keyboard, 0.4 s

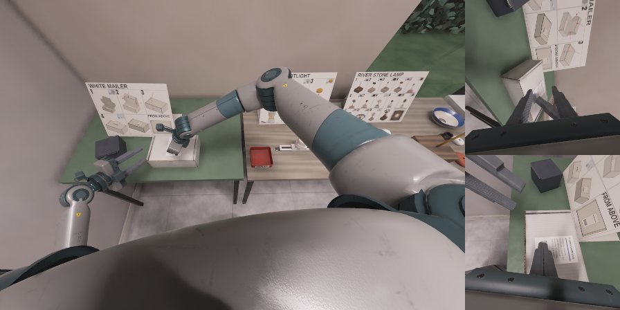R -308 679 401, -52 85 11, 20 -1 98, 0. L -416 620 341, 33 44 83, -1 -88 47, 50. Base. Camera 785, 0 87 48, 100 0 0

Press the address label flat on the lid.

R> d49 r53 s10 z50
